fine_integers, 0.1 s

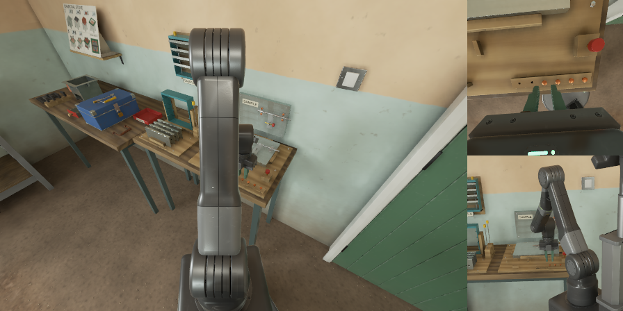R 477 -126 56, 1 -1 -100, -62 -78 0, 23. Base. Camera -86 -11 698, 73 -10 -68, -13 -99 0
47681,-12612,5559,29608,-10383,119,2305,0,0,0

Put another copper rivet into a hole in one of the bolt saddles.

47743,-12578,5479,29614,-10375,83,2305,4,-2,0
